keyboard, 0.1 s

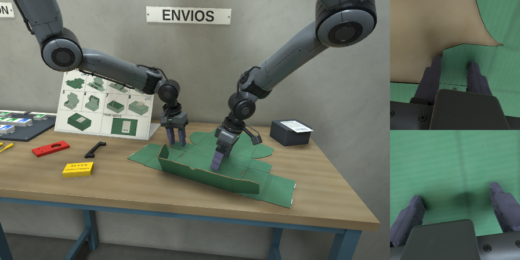R 102 417 748, -23 97 11, 44 0 90, 94. L -56 416 879, 14 99 9, 90 -9 -43, 38. Base. Camera 435, 1 38 92, 100 -3 0

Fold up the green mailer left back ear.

L> d1 r7 s1 x2
